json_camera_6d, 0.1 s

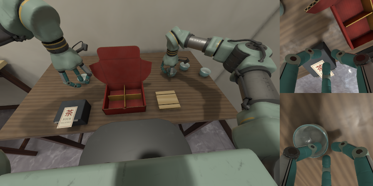R 197 -144 666, 11 53 84, -80 55 -24, 23, tips 0 -19 147, 17 10 147, -17 10 146. L -258 -52 426, 0 60 80, 100 -7 5, 23, tips 0 20 147, 17 -10 146, -17 -10 146. Base. Camera 491, 0 -60 -80
{"right": {"position": [0.197, -0.144, 0.666], "rotation": [0.588, 0.647, -0.485, -0.801, 0.549, -0.239], "gripper": 0.023, "thumb": [0.000, -0.019, 0.147], "index": [0.017, 0.010, 0.147], "middle": [-0.017, 0.010, 0.146]}, "left": {"position": [-0.258, -0.052, 0.426], "rotation": [-0.088, -0.794, 0.601, 0.996, -0.071, 0.052], "gripper": 0.023, "thumb": [0.000, 0.020, 0.147], "index": [0.017, -0.010, 0.146], "middle": [-0.017, -0.010, 0.146]}, "base": [0.000, 0.000, 0.000]}

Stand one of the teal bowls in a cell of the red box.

{"right": {"position": [0.197, -0.143, 0.668], "rotation": [0.589, 0.647, -0.485, -0.801, 0.549, -0.239], "gripper": 0.013, "thumb": [0.000, -0.013, 0.147], "index": [0.013, 0.008, 0.147], "middle": [-0.013, 0.008, 0.146]}, "left": {"position": [-0.258, -0.052, 0.427], "rotation": [-0.088, -0.795, 0.600, 0.996, -0.072, 0.051], "gripper": 0.023, "thumb": [0.000, 0.020, 0.147], "index": [0.017, -0.010, 0.147], "middle": [-0.017, -0.010, 0.147]}, "base": [0.000, 0.000, 0.000]}
